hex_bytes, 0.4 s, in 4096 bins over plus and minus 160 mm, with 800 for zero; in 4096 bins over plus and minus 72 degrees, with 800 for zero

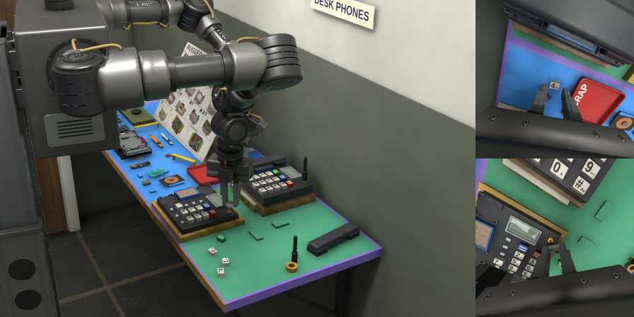R -22 809 1350, 0 100 0, 95 0 -32, 19. L 3 839 1646, 0 100 0, -80 0 -60, 28. Base. Camera 881, 0 45 89, 100 0 0

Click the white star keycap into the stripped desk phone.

7BB5DB7FE80A80240EFFD800800800800800800BFC800800800
